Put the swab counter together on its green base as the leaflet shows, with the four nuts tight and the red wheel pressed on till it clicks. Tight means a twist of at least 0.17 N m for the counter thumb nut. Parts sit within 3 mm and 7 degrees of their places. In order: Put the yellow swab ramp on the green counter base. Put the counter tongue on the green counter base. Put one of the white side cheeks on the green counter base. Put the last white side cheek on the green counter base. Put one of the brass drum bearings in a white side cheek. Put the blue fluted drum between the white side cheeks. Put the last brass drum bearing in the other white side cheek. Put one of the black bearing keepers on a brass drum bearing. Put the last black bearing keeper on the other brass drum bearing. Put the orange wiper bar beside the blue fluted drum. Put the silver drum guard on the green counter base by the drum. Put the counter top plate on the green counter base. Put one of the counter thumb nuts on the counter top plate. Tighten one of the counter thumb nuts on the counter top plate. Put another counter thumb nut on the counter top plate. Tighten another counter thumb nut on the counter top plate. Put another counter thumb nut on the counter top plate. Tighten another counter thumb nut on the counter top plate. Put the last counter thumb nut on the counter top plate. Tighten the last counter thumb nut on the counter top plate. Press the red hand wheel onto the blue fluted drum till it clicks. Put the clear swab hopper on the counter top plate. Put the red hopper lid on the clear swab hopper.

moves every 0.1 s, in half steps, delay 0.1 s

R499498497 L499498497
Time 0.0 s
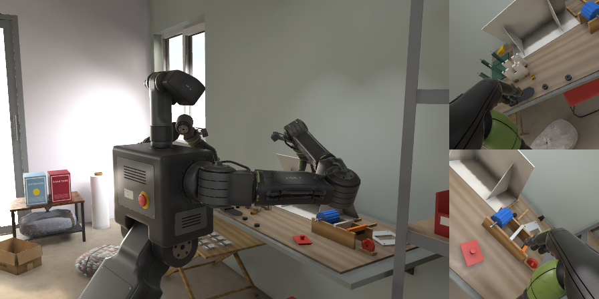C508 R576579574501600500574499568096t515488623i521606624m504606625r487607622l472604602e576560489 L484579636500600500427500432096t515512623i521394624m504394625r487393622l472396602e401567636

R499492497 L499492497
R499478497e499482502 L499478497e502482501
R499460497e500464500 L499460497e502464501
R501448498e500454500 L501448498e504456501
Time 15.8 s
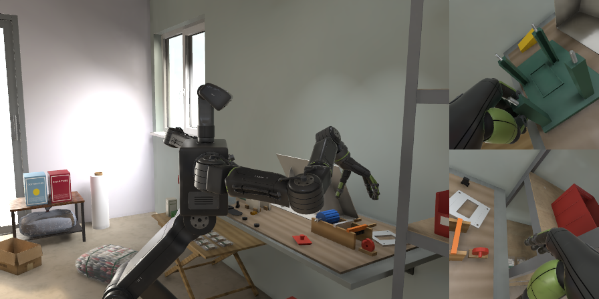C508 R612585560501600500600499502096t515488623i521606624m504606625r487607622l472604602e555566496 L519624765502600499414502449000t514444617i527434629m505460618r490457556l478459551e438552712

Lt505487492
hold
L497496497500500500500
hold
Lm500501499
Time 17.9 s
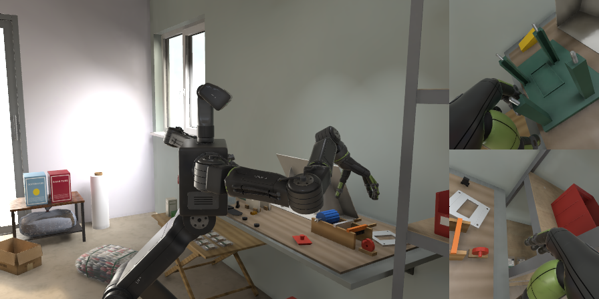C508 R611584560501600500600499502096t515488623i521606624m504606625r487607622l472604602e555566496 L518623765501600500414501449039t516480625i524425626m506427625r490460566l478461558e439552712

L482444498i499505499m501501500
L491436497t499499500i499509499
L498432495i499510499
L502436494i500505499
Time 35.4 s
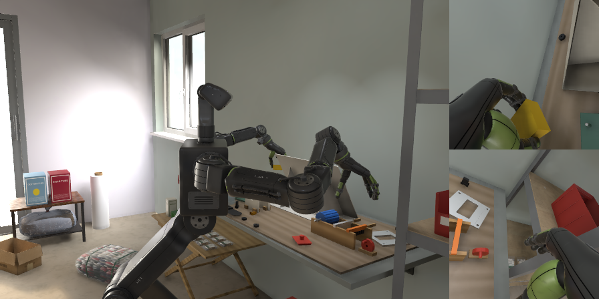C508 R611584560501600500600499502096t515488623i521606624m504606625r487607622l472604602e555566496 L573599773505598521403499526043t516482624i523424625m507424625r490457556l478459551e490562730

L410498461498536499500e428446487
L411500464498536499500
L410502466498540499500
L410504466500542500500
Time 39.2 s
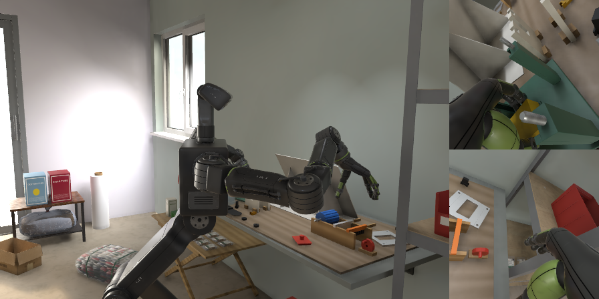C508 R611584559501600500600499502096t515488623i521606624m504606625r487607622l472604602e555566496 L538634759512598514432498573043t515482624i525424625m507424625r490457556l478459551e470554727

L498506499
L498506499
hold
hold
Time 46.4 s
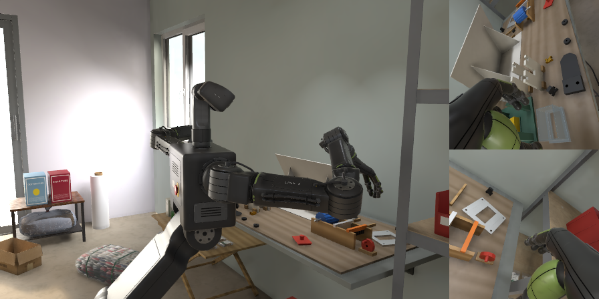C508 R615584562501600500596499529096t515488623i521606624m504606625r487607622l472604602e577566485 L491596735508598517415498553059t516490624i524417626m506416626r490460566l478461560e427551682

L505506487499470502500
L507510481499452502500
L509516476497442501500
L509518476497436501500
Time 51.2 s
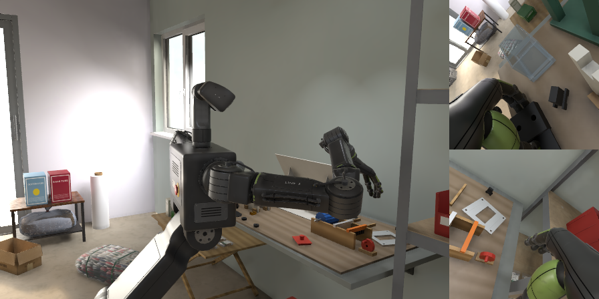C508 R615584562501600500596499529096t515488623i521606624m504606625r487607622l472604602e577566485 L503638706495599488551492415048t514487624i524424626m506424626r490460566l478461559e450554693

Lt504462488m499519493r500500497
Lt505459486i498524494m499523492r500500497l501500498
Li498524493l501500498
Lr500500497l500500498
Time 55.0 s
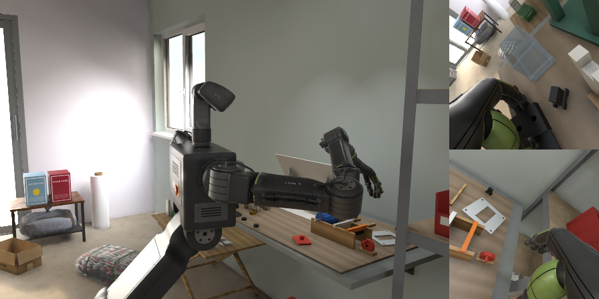C508 R614584561501600500596499529096t515488623i521606624m504606625r487607622l472604602e577566485 L503638706495599488551492415040t514482624i524427625m506427626r490457556l478458551e450554692

R463480438500510500500
R452474421500514500500
R444468408500516500500e461472424 Le502506501
R438466401500518500500e450464416
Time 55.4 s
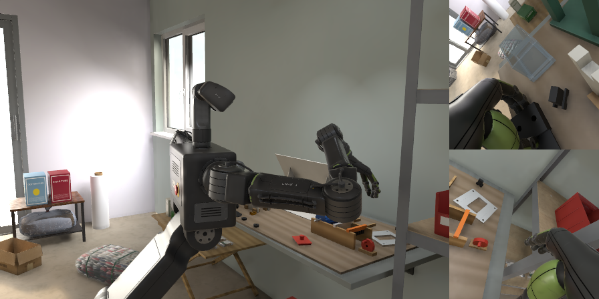C508 R606580548501600500598499521096t515488623i521606624m504606625r487607622l472604602e573565476 L503638706495599488551492415040t514482624i524427625m506427626r490457556l478458551e450554692

R437468399499518502500e441468415
R437468399499518502500e434472419
R437466399499518502500e426474422
R438468401499516502500e426488433
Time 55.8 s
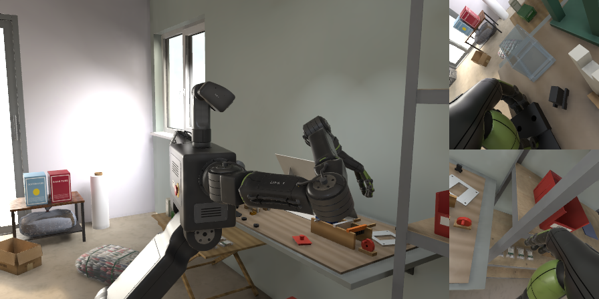C508 R592574526501600501600499507096t515488623i521606624m504606625r487607622l472604602e561558458 L503638706495599488551492415040t514482624i524427625m506427626r490457556l478458551e450555692

R444470408499516502500e428498440
R453476419499514502500e432498452
R465480443499510502500
R477486464499506502500
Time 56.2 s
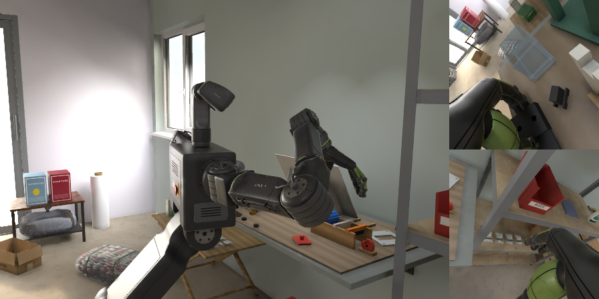C508 R581568508501600501600499496096t515488623i521606624m504606625r487607622l472604602e545557445 L503638706495599488551492415040t514482624i524427625m506427626r490457556l478458551e450554693

R489494483
hold
hold
hold
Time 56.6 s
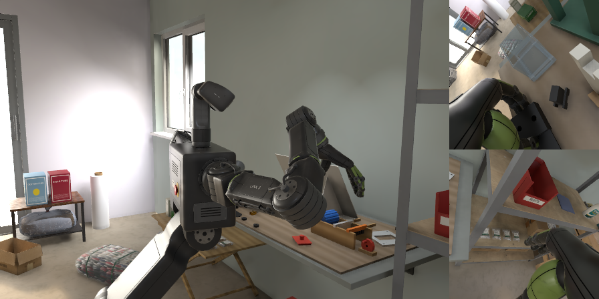C508 R579567505500600500600500494096t515488623i521606624m504606625r487607622l472604602e541557442 L502638706495599488551492415040t514482624i524427625m506427626r490457556l478458551e450555693

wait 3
L500498500
L500480500
L500460500502504501500
L501450503502526501500
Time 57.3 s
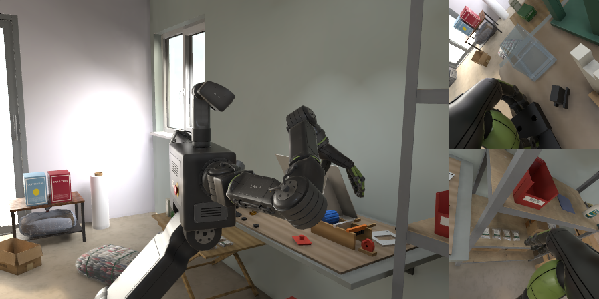C508 R579567505500600500600500494096t515488623i521606624m504606625r487607622l472604602e541557442 L502637706495599488551492415040t514482624i524427625m506427626r490457556l478458551e450554692

L503448503500548500500
L503448503500560500500
L503450503500564500500t502486494i499512496m500510497
L502452507500562500500t498517510i501495504m501494507r500503510l501503509
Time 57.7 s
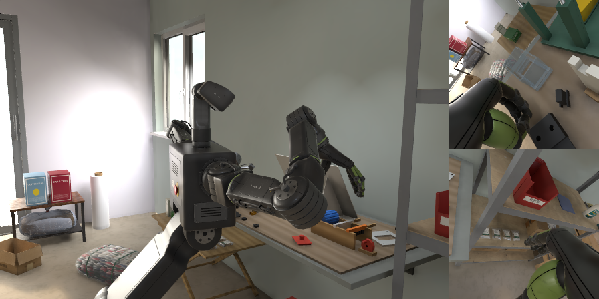C508 R579567505500600500600500494096t515488623i521606624m504606625r487607622l472604602e541557442 L503626707491599491524493403000t517450614i522443622m505447618r490457556l478458551e446540688

L502468507500540500500t498517510i501496504
Lt498513507i501498502m501496505
Lt499501502i500503500m500502501
L502500501500500500500t500496501i500505500m500505500
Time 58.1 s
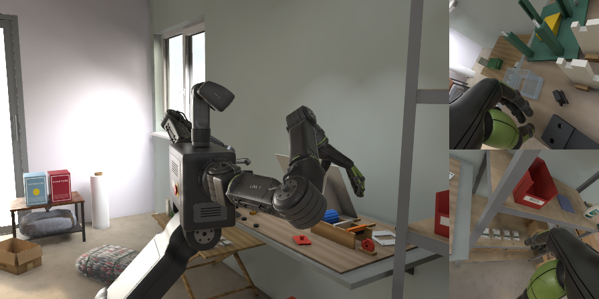C508 R578567505500600500600500494096t515488623i521606624m504606625r487607622l472604602e541557442 L503620708488599494494493400008t515464624i524440625m506442625r490460565l479461559e442530682

Li500504500m500505500
Lt500496500i500504500m500505500
L499498497500506500500t500496500i500505500m500503500
L492496493500520500500i500505500
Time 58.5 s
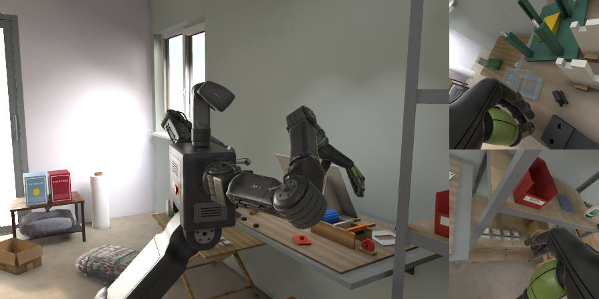C508 R579567505500600500600500494096t515488623i521606624m504606625r487607622l472604602e541557442 L503620708488599494494493400000t515460625i524445625m506448625r490460566l479461560e442530682

L486492491501538498500t501486495i499505498m499506497r500499499l500500499
L481490487501552498500t503471486i497512494m499514492r500500497l500500497
L478490484499558497500t503474488i497510495m499512493l501500497
L478490484499560497500t502484493i498507497m500508496r500500497l501499497
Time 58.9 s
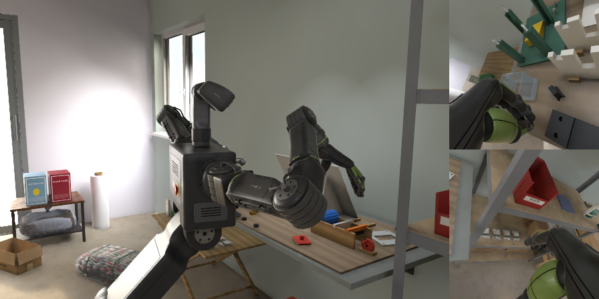C508 R579567505500600500600500494096t515488623i521606624m504606625r487607622l472604602e541557442 L500619706487599497469493405000t515455624i524448625m505450625r490460565l478461559e437524677

L478490484501560498500t500497499i499503499m502500500r500500497l501499497
L480492484501560498500t500502501i500501500m502497502
L480492484499562497500t499502500r500500497l500500498e517446459
L479490486499562497500r500499498l500499498e546436466
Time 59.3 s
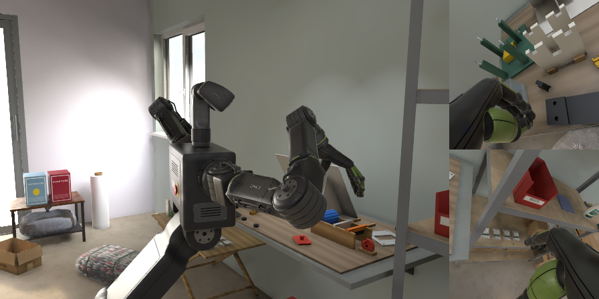C508 R578567505500600500600500494096t515488623i521606624m504606625r487607622l472604602e541557442 L495617703488599502431493428000t516453623i525446626m506453624r490460561l479460555e432515666

L479490486499560497500i499502499l500499499e562442476
L480492484499560497500m500498501r500499500e562456488
L480492484498562499500r500499501l500500501e550472497
L481490487499562497500m499498501e535486502
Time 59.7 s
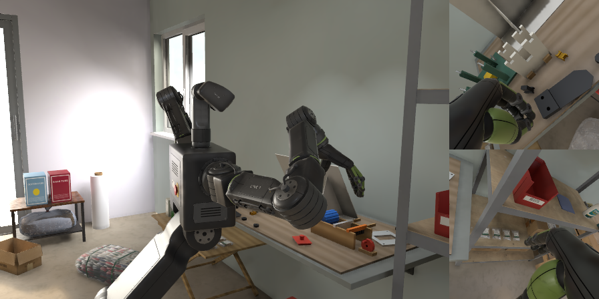C508 R579567505500600500600500494096t515488623i521606624m504606625r487607622l472604602e541557442 L490615699491599506406493466000t517454623i525446626m506453624r490459559l479459554e443503661

L478492484498560499500t499501499
L478492484498560499500
L481492487498556499500l501501500
L487494489498544499500
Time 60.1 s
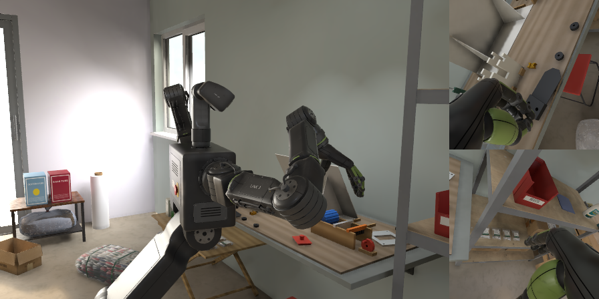C508 R579567505500600500600500494096t515488623i521606624m504606625r487607622l472604602e541557442 L485613696495599509401494511000t516454622i524446626m505453624r490458560l478459554e448501661

L492496493498530499500m500497501
L497498497
hold
hold
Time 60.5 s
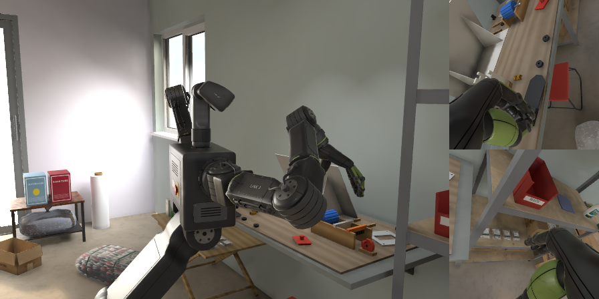C508 R579567505500600500600500494096t515488623i521606624m504606625r487607622l472604602e541557442 L483612695497600508406495534000t516454622i524446626m505453624r490458560l479460554e449502663

L500498500500500500500
hold
B498503494
B494508482
B488515467
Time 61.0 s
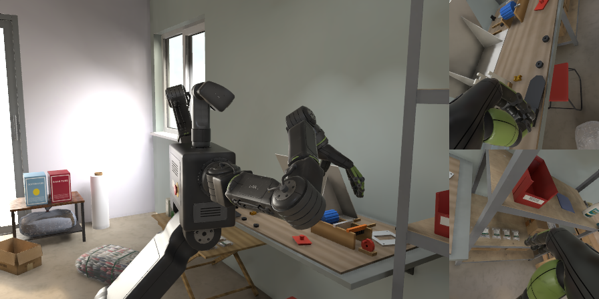C508 R578567504500600500600500493096t515488623i521606624m504606625r487607622l472604602e540557442 L484612695497600508407494535000t516454622i524446626m505452624r490458560l479460554e449502663

L497502503 B483522454
B480527442
B477531434
Li499502499 B475534428
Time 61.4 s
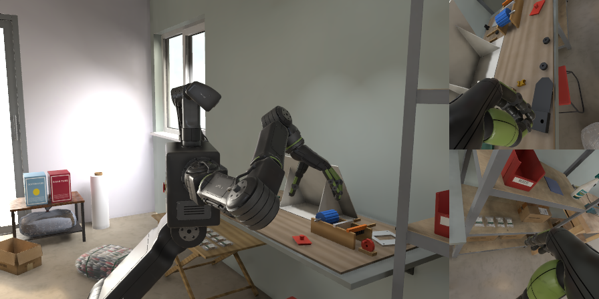C508 R558567498500600500598500479096t515488623i521606624m504606625r487607622l472604602e516557442 L494612700499600509413495549000t516454622i524446626m505452624r490458560l479460554e454502672

B475535426
B476534428
B477532432
B480529440
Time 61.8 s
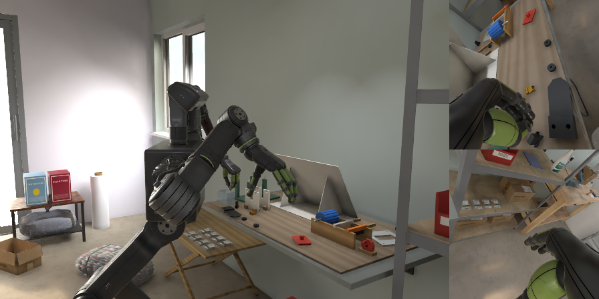C508 R528567494500600500591500458096t515488623i521606624m504606625r487607622l472604602e475557447 L509612705501600509425495566000t516455622i524446625m505452624r490458560l479460554e465502686

B483524450
B487517463
B492510477
hold
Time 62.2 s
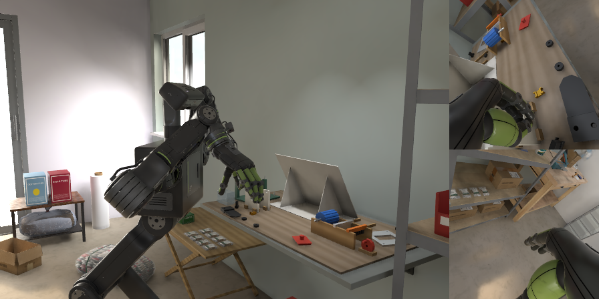C508 R510567495500600500584500446096t515488623i521606624m504606625r487607622l472604602e448557457 L520613707502600508435495576000t516455622i524446625m505452624r490458560l479460554e474502695

hold
Lt500501500
hold
hold
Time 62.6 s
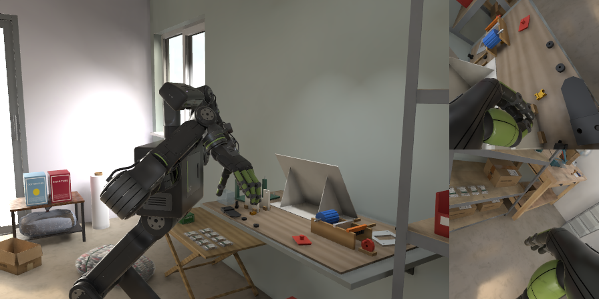C508 R510567494500600500584500445096t515488623i521606624m504606625r487607622l472604602e445557458 L520612706502600509436494576000t516455622i524446625m505452624r490458560l479460554e475502695

hold
hold
hold
L494500498500516500500i500502500m499498501
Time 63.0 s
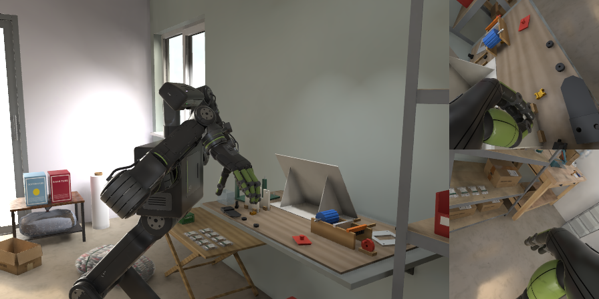C508 R509567495500600500584500446096t515488623i521606624m504606625r487607622l472604602e445557458 L520612706502600508435495576000t516455622i524446625m505451624r490458560l479460554e475502695

L486504497500534500500t500505501i500497501m499494502r500500501l500500501
L482506498500550500500t499521503i502484502m500479504r500500502l500500502
L477508498499558502500t500535502i502473501m501471502r500499503l500502503
L475508498501562503500t500533501i501474500m501472500r500499503l501502503
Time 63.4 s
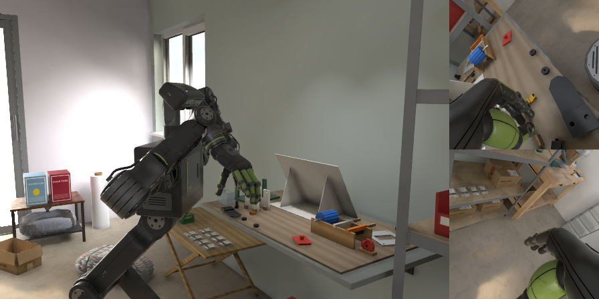C508 R509567494500600500584500446096t515488623i521606624m504606625r487607622l472604602e445557458 L517613706504600507459495591013t516467624i525438627m504439627r490459561l479460556e476504697

L475508498502562501500t500521499i498481498m501480498r500500502l500501503
L476508496500562500500r500500502
L475508498499560502500m501495499r500501501l500499501
L475508498501560503500r500501501
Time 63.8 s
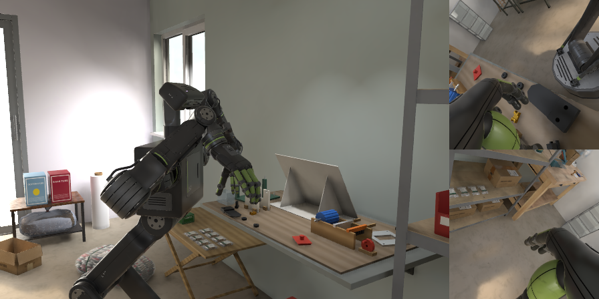C508 R509567494500600500584500446096t515488623i521606624m504606625r487607622l472604602e445557458 L511615705506600505504495600064t516493624i524414625m505414626r490458564l478462559e480506699

L475508498501562503500t499500500
L474508495501562503500t499499501m501501500r500501501
L474508495502560501500
L474508495502560501500
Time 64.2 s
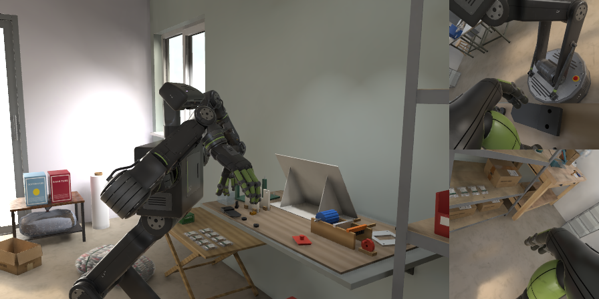C508 R510567495500600500584500446096t515488623i521606624m504606625r487607622l472604602e445557458 L506617705506600502548495588065t515493624i524414625m506413626r490459565l479461559e484508700

L475506498502560501500
L475506498501560503500e522492487
L475508498501558503500
L480506497502548501500
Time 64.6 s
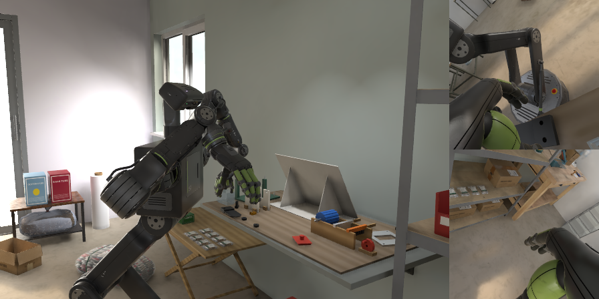C508 R509567494500600500584500446096t515488623i521606624m504606625r487607622l472604602e445557458 L500619705506600500581495558064t515493625i524414625m507414626r490460566l479461559e487507698

L486504497502534501500e499498497
L494500498502518501500e495500502
L498500499500506500500
hold
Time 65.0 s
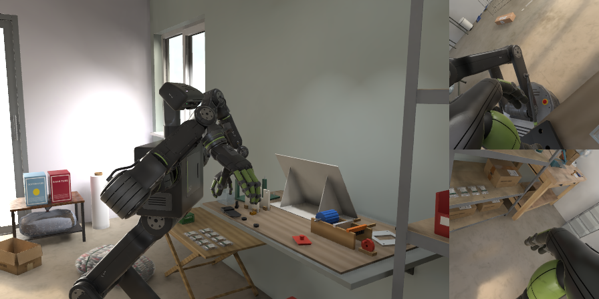C508 R509567494500600500584500446096t515488623i521606624m504606625r487607622l472604602e445557458 L498620704505600500592495539064t515493625i524414625m507414626r490460566l479461559e488506697

hold
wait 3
L503500499
hold
hold
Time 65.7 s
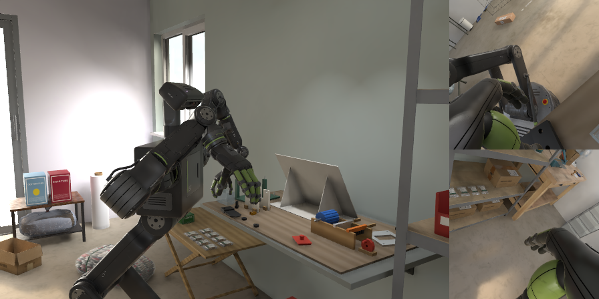C508 R509567494500600500584500446096t515488623i521606624m504606625r487607622l472604602e445557458 L498620704505600499592495539064t515493625i524414625m507414626r490460566l479461559e488506697

hold
L510516502
L521534501
L525546501499500502500
L521552501
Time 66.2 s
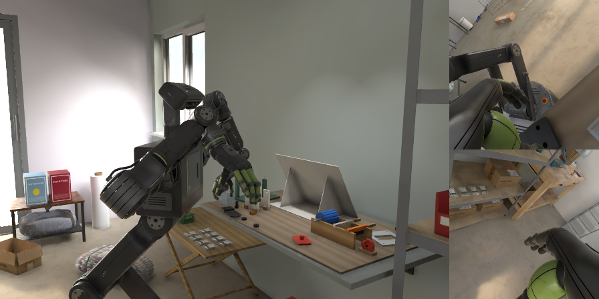C508 R509567494500600500584500446096t515488623i521606624m504606625r487607622l472604602e445557458 L500624704505600499592495540064t515493625i524414625m507414626r490460566l479461559e490509700

L513550500
L504544499
L500534500
L501522498
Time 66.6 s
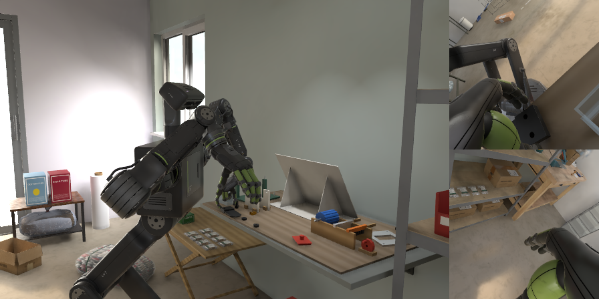C508 R510567495500600500584500446096t515488623i521606624m504606625r487607622l472604602e445557458 L503635705504600499592496539064t515493625i524414625m507414626r490460566l479461559e496518705

L501510498
hold
hold
L500500500t500496500i500506500m500505500
hold
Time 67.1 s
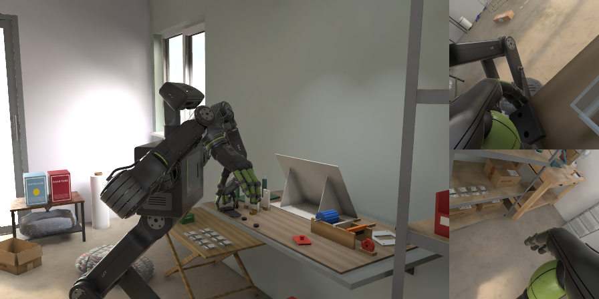C508 R510567494500600500584500446096t515488623i521606624m504606625r487607622l472604602e445557458 L503638705504600499592496539064t515493625i524414625m507414625r490460566l479461559e497521706

Lt500496500i500501500m500505500
Lt500496500m500505500
Lt500496500m500505500
Lt500501500i500501500m500501500
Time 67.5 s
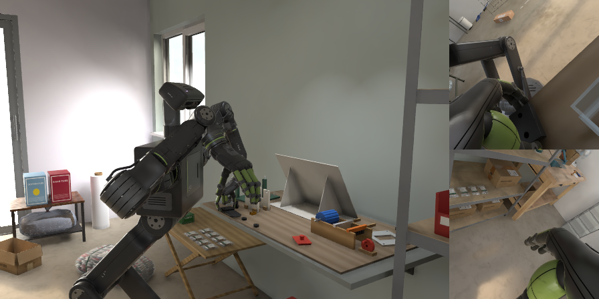C508 R509567494500600500584500446096t515488623i521606624m504606625r487607622l472604602e445557458 L502638705504600499592496539057t515489625i524415625m507419626r490460566l479461559e497521706

Lt500493499i500505500m500503499r500500499
Lt500491499i500506500m500504499r500500498l500500498
Lt500493499
Lt500494500m500505499r500500498l500499498
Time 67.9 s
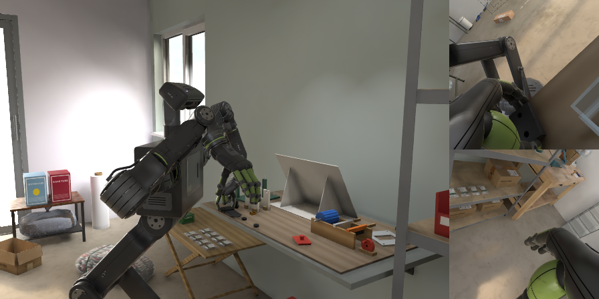C508 R509567494500600500584500446096t515488623i521606624m504606625r487607622l472604602e445557458 L502638705504600499592496539054t515487624i524415625m507419626r490460564l479461558e497521706

Lt500492500i500506500m499508499
Lt500490499m499509498
Lt500488499r500500499l501500499
Lt500486498i500505500m500509498
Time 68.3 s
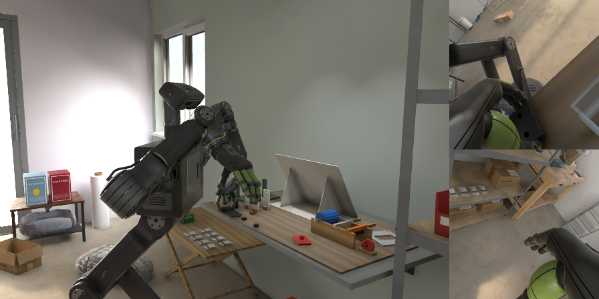C508 R510567494500600500584500446096t515488623i521606624m504606625r487607622l472604602e445557458 L502638705504600499592496539052t515487624i524419625m506420625r490460563l478460557e497521706

hold
Lt500484498i499506500m500510498r500499499l500500499
hold
Lt500482497i499507499m500512497r500499499
hold
Lt500480497i500508499m500513497r499500499
Lt500479496i500509499l500499499
Lt500477496m500514497r500500499
hold
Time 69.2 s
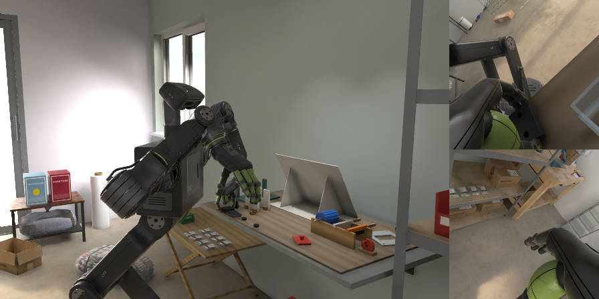C508 R510567494500600500584500446096t515488623i521606624m504606625r487607622l472604602e445557458 L502638705504600499592496539051t515486624i524420625m506420625r490459561l479460555e497521706

Lt501475495i499510499m500515496r500500499
hold
Lt502473494i499511499m499516496l500500499
hold
Lt502471494i499512499m499517496r500499499
Lt502470493i499513498m500518495
hold
Lt502468492i499514498m499519495r500500499l501500499
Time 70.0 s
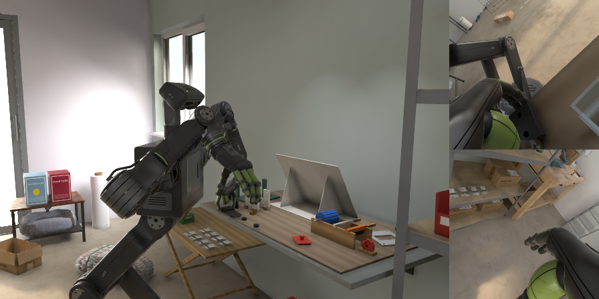C508 R510567494500600500584500446096t515488623i521606624m504606625r487607622l472604602e445557458 L502638705504600499592496539050t515486624i524420625m506420625r490458559l478459554e497521706

Lt502467491
Lt503465491i498515498m499520494r500500499
hold
Lt503464490i499516498m500521494r500499499l500499499
Lt503462489i499517497
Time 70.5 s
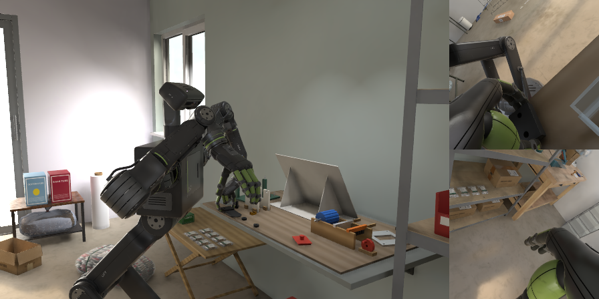C508 R510567494500600500584500446096t515488623i521606624m504606625r487607622l472604602e445557458 L502638705504600499592496539050t515485624i523420625m506421625r490458558l479459553e497521706

hold
Lt503460488i498518497m499523493r500500499
hold
Lt504458487i498519497l500500499
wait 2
L500498500
L500496500
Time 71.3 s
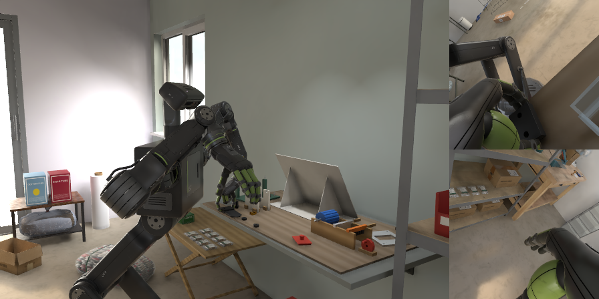C508 R510567494500600500584500446096t515488623i521606624m504606625r487607622l472604602e445557458 L502638705504600499592496539050t515485624i523420625m507421625r490458557l478458551e497521706

hold
hold
hold
L506476500
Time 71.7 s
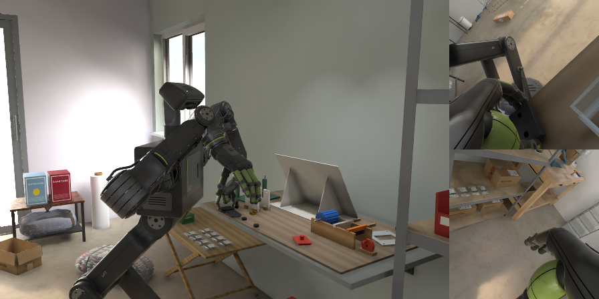C508 R510567494500600500584500446096t515488623i521606624m504606625r487607622l472604602e445557458 L502637705505600499592496539050t515485624i523420625m507421625r490458557l478458551e497520706

L514452503
L533428510
L551414518
L562408529
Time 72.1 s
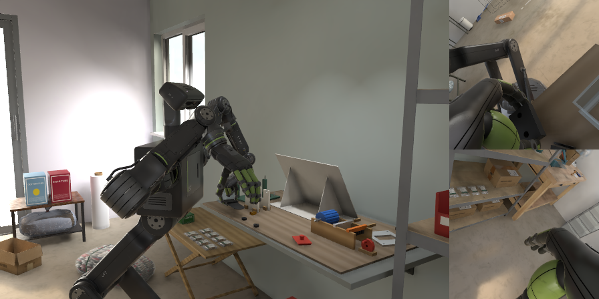C508 R509567494500600500584500446096t515488623i521606624m504606625r487607622l472604602e445557458 L507626706505600499592496539050t515485624i523420625m507421625r490458557l478458551e494515703

L563410538500504500500
L550430544500524500500e505486485
L539450546500544500500e501500498
L531464549501558498500e491510512
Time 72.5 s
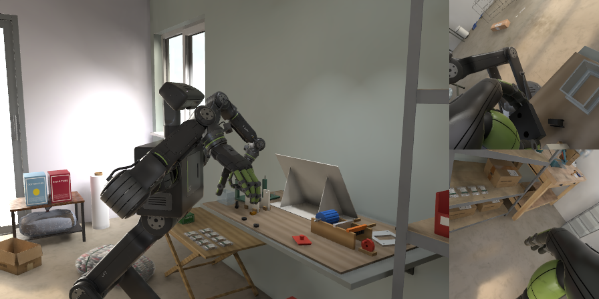C508 R510567494500600500584500446096t515488623i521606624m504606625r487607622l472604602e445557458 L519610714504600499596496529050t515485624i523420625m507421625r490458557l478458551e493510699

L529470555501564498500
L526474558501564498500
L526478558501564498500
L530480553503566499500
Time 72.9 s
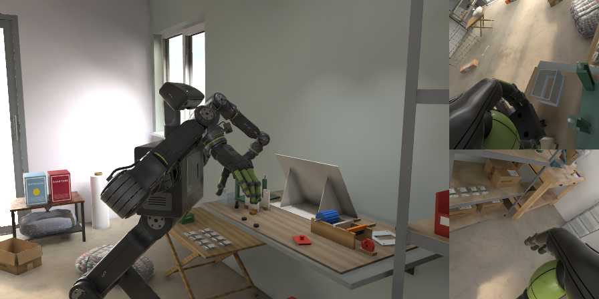C508 R510567495500600500584500446096t515488623i521606624m504606625r487607622l472604602e445557458 L525603726503600496599496483050t515485624i523420625m507421625r490458557l478458551e492511701

L533482550503566499500
L534484542503564499500
L532486535503564499500
L533490527503564499500
